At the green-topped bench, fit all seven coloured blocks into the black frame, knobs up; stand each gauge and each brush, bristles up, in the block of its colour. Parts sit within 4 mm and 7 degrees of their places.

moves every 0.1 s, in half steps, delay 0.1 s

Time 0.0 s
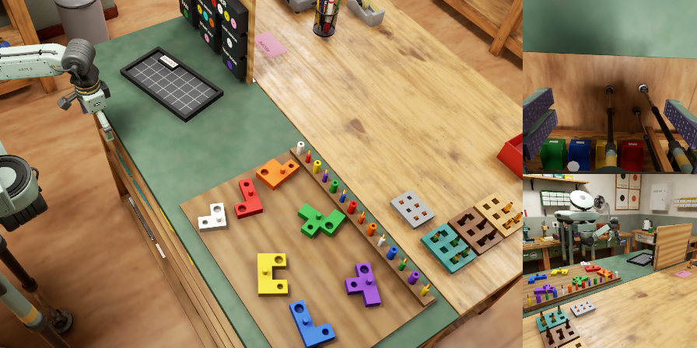C554 R398773486500600500556500417120e310733483

hold
B503498500
B511492499
B522484498
B534476497
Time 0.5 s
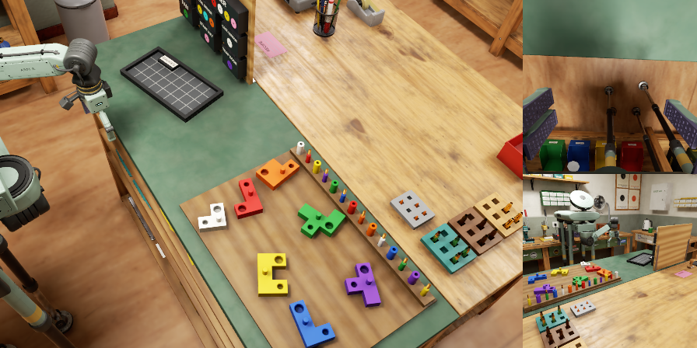C554 R403773486500600500556500417120e315733483

B543470496
B548466495
B552463495
B553462495
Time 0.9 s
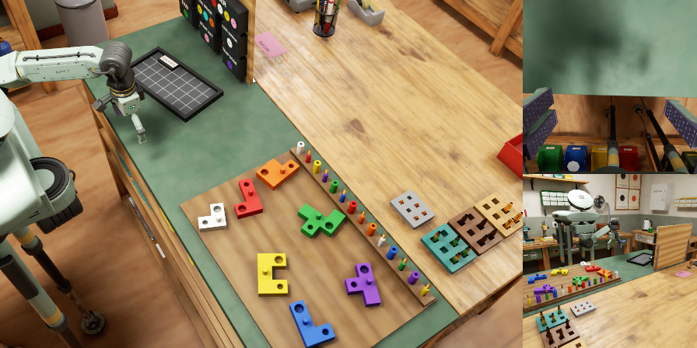C554 R432773484500600500555500416120e340733482

B553462495
B549465495
B542470496
B532477497
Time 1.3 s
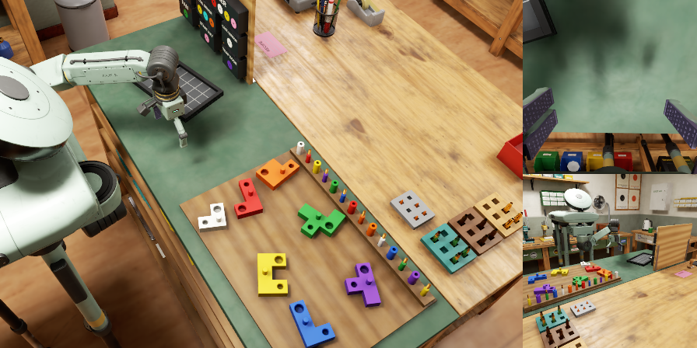C554 R455774482500600500554500416120e367733481

B522485498
B511492498
hold
hold
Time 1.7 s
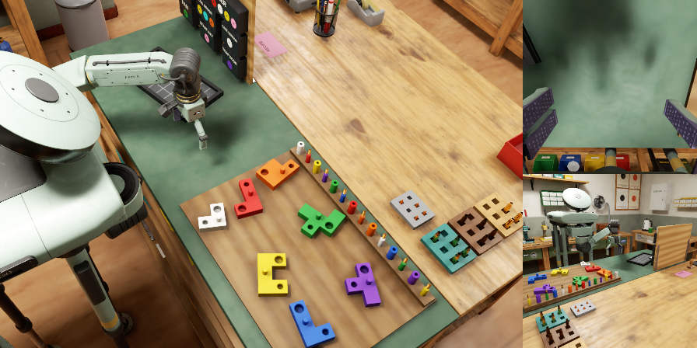C554 R463773481500600500554500416120e375733481

hold
hold
hold
hold
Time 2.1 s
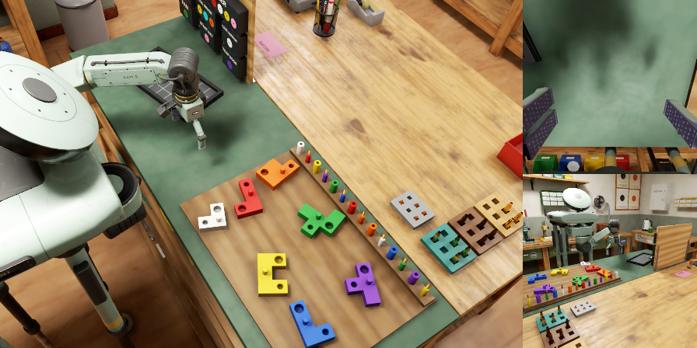C554 R462773482500600500554500416120e374733481

R521492481500486500500e521486507
R545484460500470500465e546482521
R571474437500456500500e579478536
R586470423500444500460e609486548
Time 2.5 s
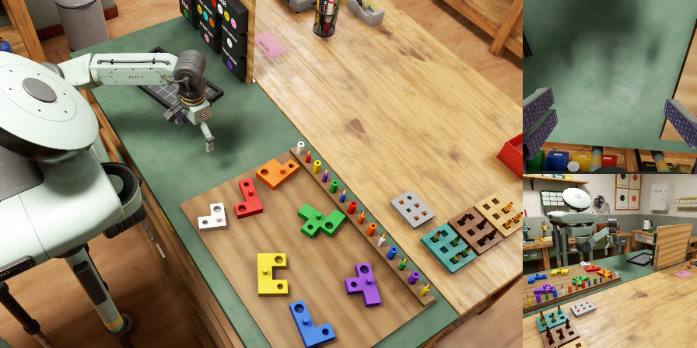C554 R471770474500600500568500427116e383730485

R592468416500440500460e622484544
R593466414500438500460e627474529
R595466413499438497460e633474518
R592470416499440497460e634482510
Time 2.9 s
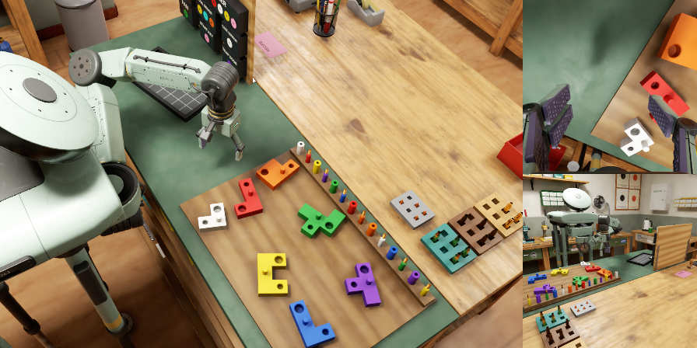C554 R490763457499600501593501463082e410725492

R585478425499444497460e623488502
R573486436498452499460e612500498
R550502455498466499500e581518503
R526514477499482497500e542520505
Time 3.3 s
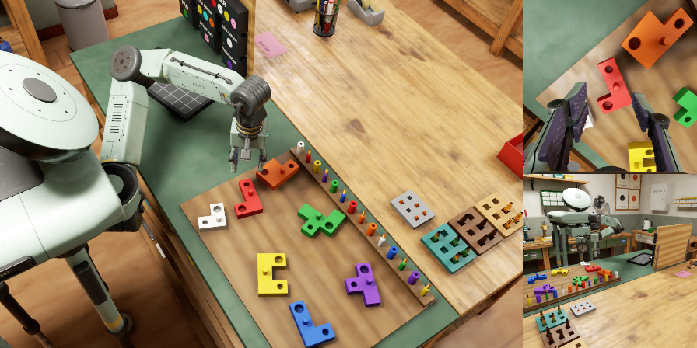C554 R505760443499600500600501495045e433724492

R511514491501492498500e516510503
hold
hold
hold
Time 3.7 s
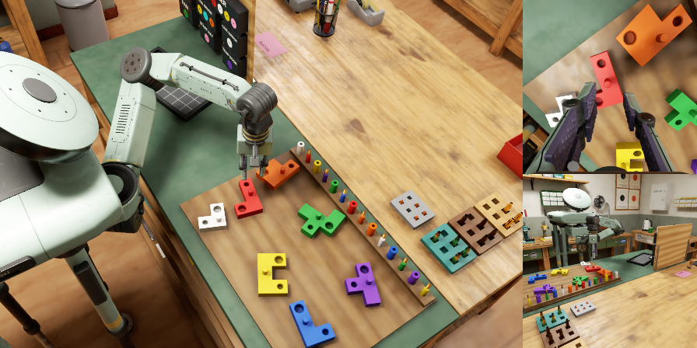C554 R506762442500600500600500499033e435725492

hold
hold
R496530494500500500497
R492560487500502500494
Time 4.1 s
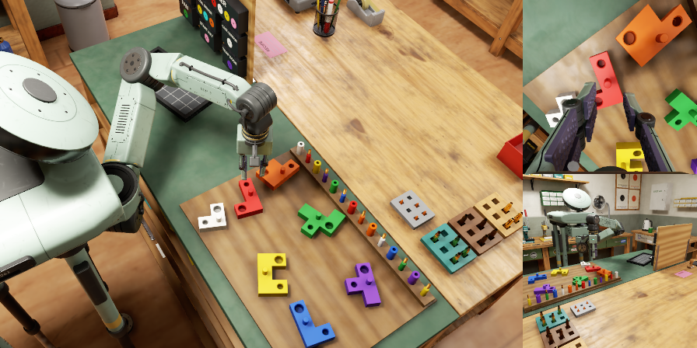C554 R506766441500600500600500499030e435726492

R495584490
R499586496
R500570500
R498546499498500499481
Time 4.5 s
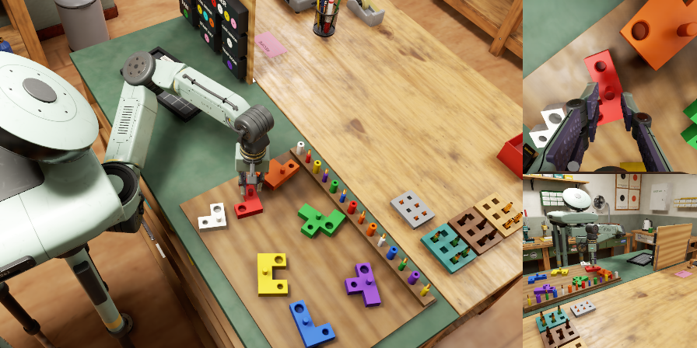C554 R505781440500600500600500498027e435733496

R498520499
R500506500
hold
hold
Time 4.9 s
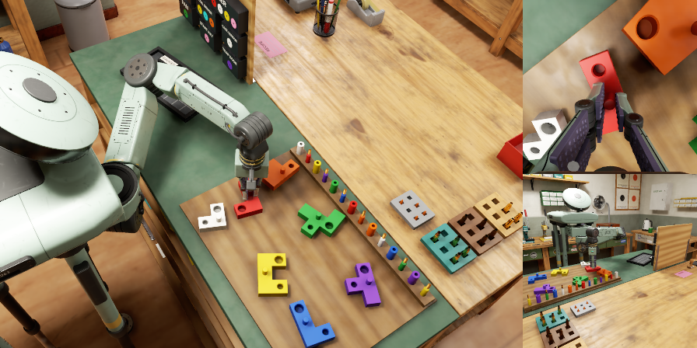C554 R505783440500600500600500498012e435735496

hold
R499496502
R492482512500506500504e485494499
R482466530500516500500
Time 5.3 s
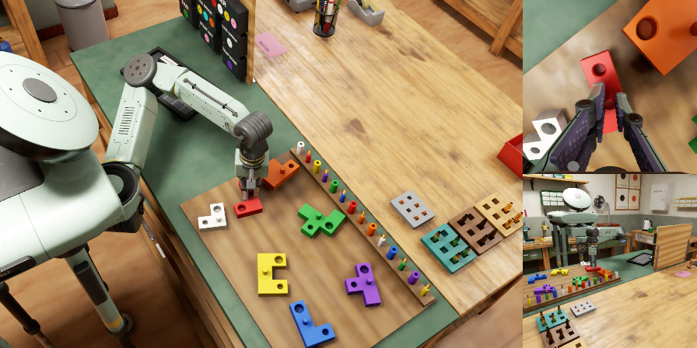C554 R505782441500600500600500497012e434734496

R460464565500538500500
R441474597500556500500e408538517
R429486616500566500500e375516502
R424492623502570501500e365500488
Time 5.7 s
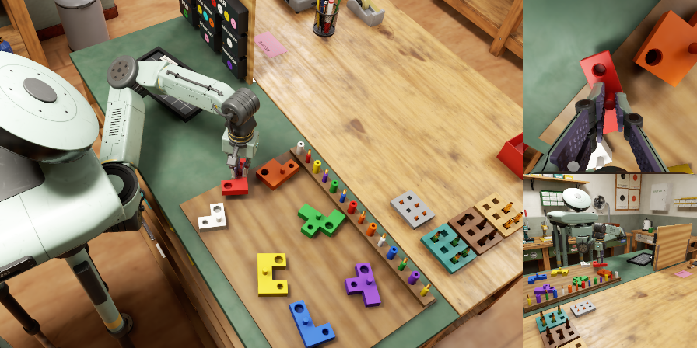C554 R492776462501600499590499457012e416740499

R421494626502574501500e368492474
R424496623501572503500e387492467
R424496623502572501500e400498465
R426496623502572501500e416498467
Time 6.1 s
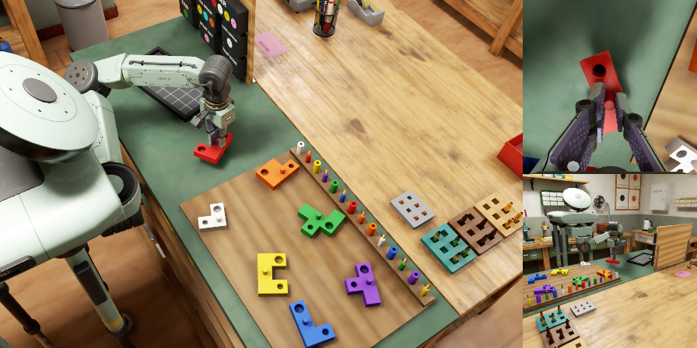C554 R478775484501600499563499422012e392739493

R423496626502572501500e429496466
R424496623504572501500e445496469
R424496625504572501500e456500475
R426496623502572501500e469494479
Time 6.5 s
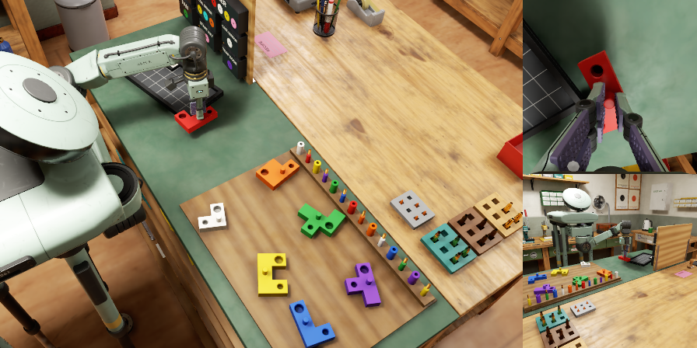C554 R460774513500600499509499400012e379740487

R426496625502572501500e481498488
R426496623502572501500e490492491
R426496623502572501500e499498497
R424496625504572501500e511508510
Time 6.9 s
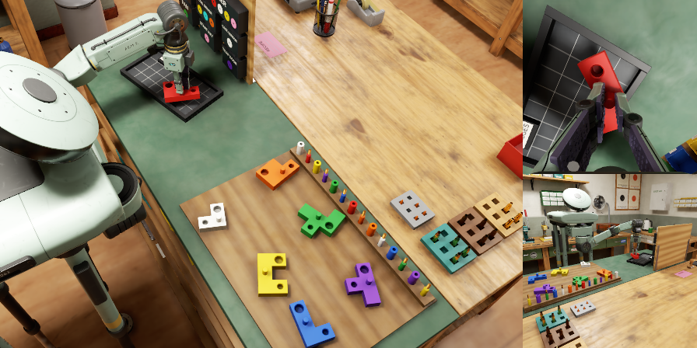C554 R445773538501600498459499409012e377739485

R426498623504572501500e523516520
R429498622504572501500e532512523
R433502617502568501500e544508527
R438510606502560501500e548508526
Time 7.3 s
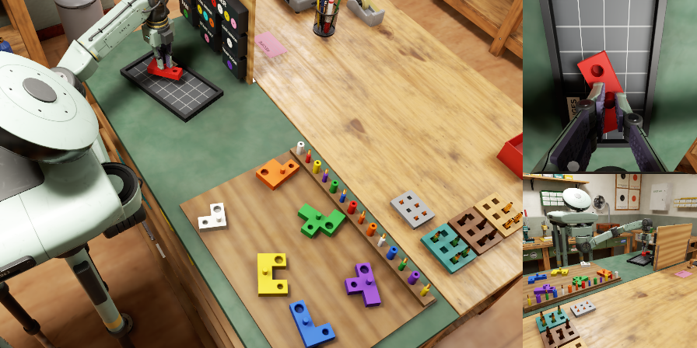C554 R431773559501600498425500434012e383742490

R458518577504544501500
R478524543504526501500
R492516518
hold
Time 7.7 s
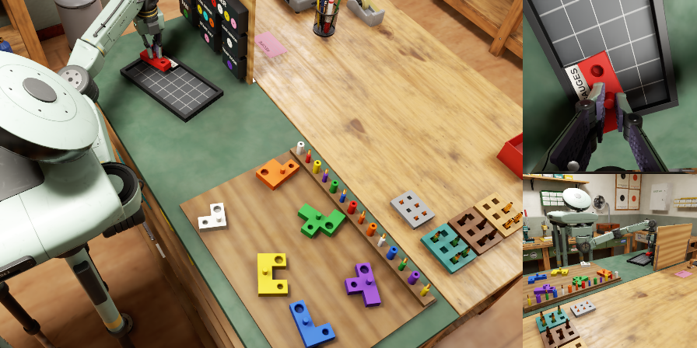C554 R425777570501600499412500452012e388744493

hold
hold
R503500499502502501500
R504498499502508501500
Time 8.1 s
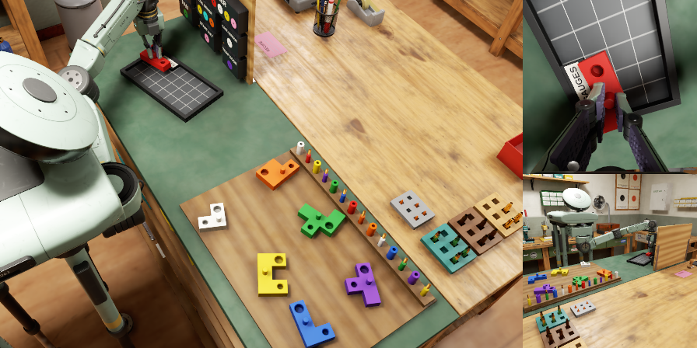C554 R425777570500600500412500453012e388744493

R504498501502514501500
R504502501502512501500
R502508501
R500512500
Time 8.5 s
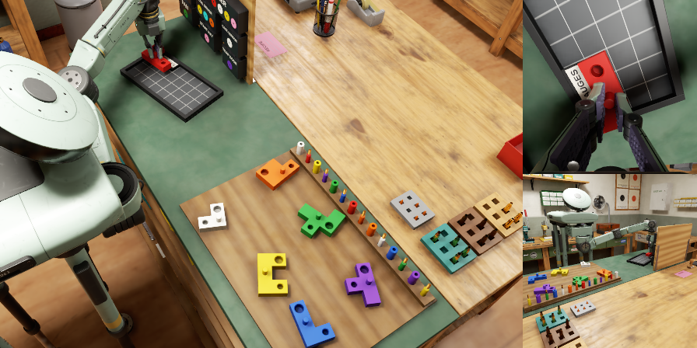C554 R426778571500600501409500459012e387745493

R500512500
R500512500
R500512500
R500500500
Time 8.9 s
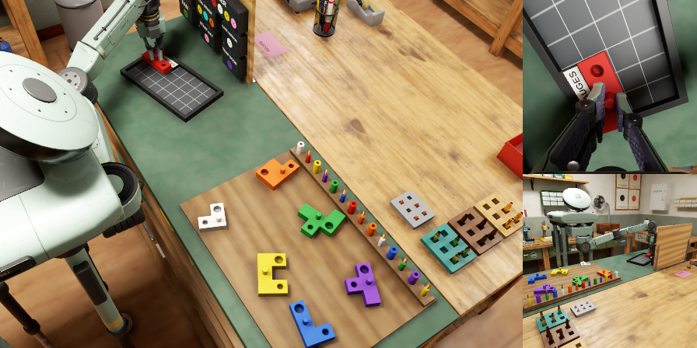C554 R426780570500600502409501459012e386746493

hold
R499498502
hold
hold
hold
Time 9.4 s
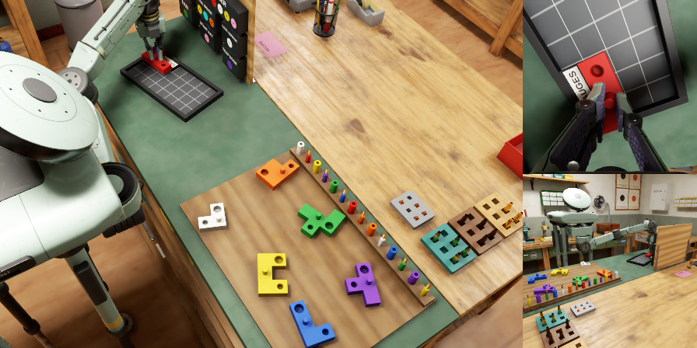C554 R426779571500600501409500459012e387746493

hold
R498498499
hold
R498498499500502500500
R498500499
R498504499
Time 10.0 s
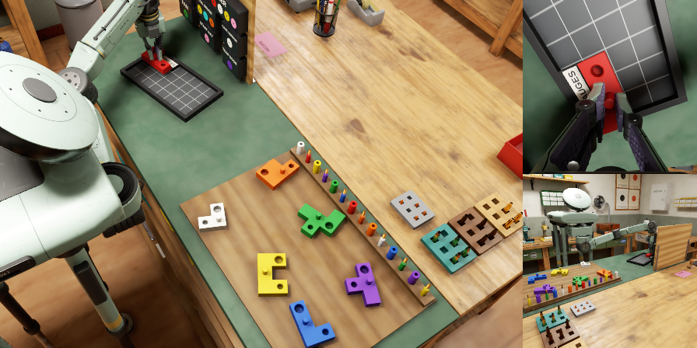C554 R425779570500600501408500460012e387746493

R498510499
R500512500
R500512500
R501512503
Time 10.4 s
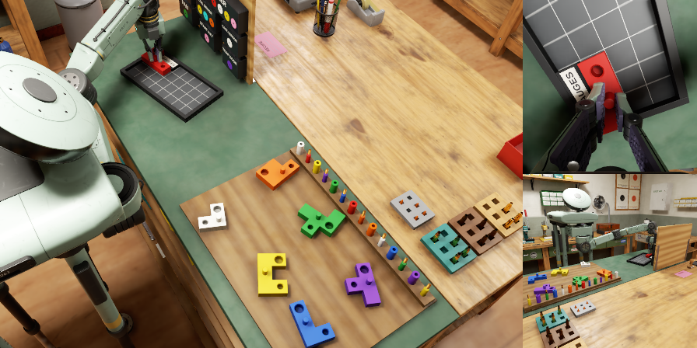C554 R425781570500600501408500460012e386747493

R501508503
R500504500500502500500
R500502500
hold
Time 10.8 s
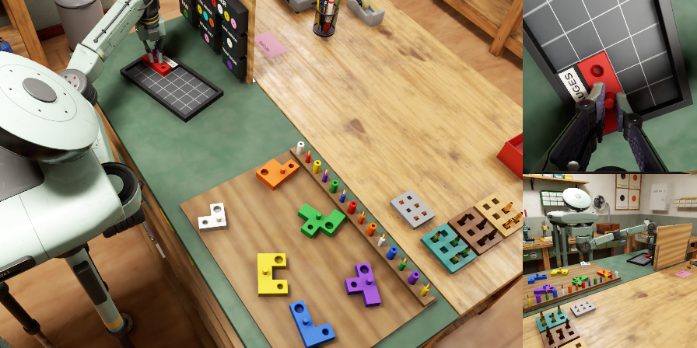C554 R425782571500600501408500460012e386748493

R500502500500500500510
R500502500500500500509
R502502501
R502486501
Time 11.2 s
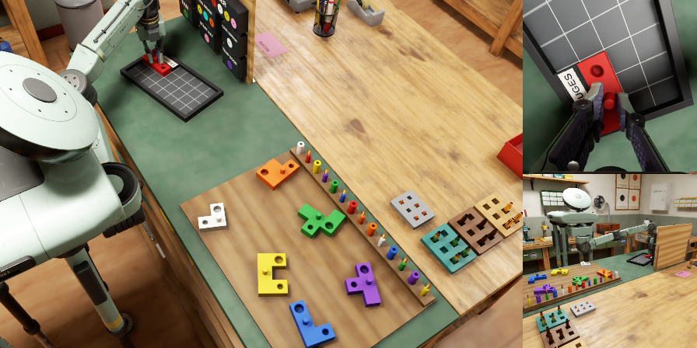C554 R425783571500600501408500460021e386748493

R503462499500498500500
R514448483500486500500e506468494
R536456459500468500500e493458483
R561470434500450500500e482458477
